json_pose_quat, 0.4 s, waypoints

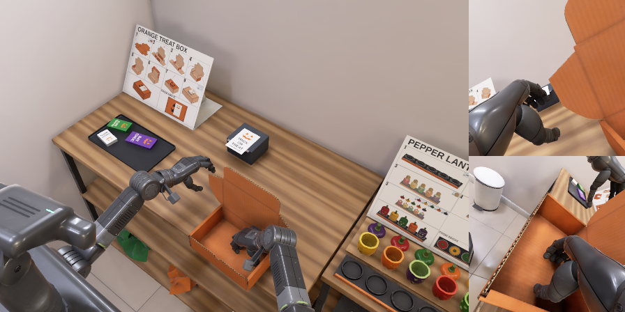R 491 -25 817, 1 -1 -100, 11 99 -1, 53, tips 15 12 124, 22 78 124, 4 80 124, -13 82 122, -27 85 109. L 589 214 920, 51 -24 -82, -84 3 -54, 55, tips 15 -12 125, 21 -82 125, 4 -82 125, -13 -82 122, -28 -84 110. Base. Camera -27 -389 1958, 53 42 -74, 61 -79 -1
{"right": {"position": [0.491, -0.025, 0.817], "rotation": [0.004, 0.056, 0.998, -0.004], "gripper": 0.053, "thumb": [0.015, 0.012, 0.124], "index": [0.022, 0.078, 0.124], "middle": [0.004, 0.080, 0.124], "ring": [-0.013, 0.082, 0.122], "little": [-0.027, 0.085, 0.109]}, "left": {"position": [0.589, 0.214, 0.920], "rotation": [0.114, -0.641, 0.708, -0.276], "gripper": 0.055, "thumb": [0.015, -0.012, 0.125], "index": [0.021, -0.082, 0.125], "middle": [0.004, -0.082, 0.125], "ring": [-0.013, -0.082, 0.122], "little": [-0.028, -0.084, 0.110]}, "base": [0.000, 0.000, 0.000]}

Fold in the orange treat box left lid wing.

{"right": {"position": [0.489, -0.029, 0.802], "rotation": [0.001, 0.057, 0.998, -0.020], "gripper": 0.060, "index": [0.019, 0.089, 0.126], "middle": [0.004, 0.084, 0.126], "little": [-0.027, 0.084, 0.109]}, "left": {"position": [0.583, 0.177, 0.915], "rotation": [0.126, -0.657, 0.683, -0.292], "ring": [-0.013, -0.083, 0.122], "little": [-0.028, -0.083, 0.109]}}
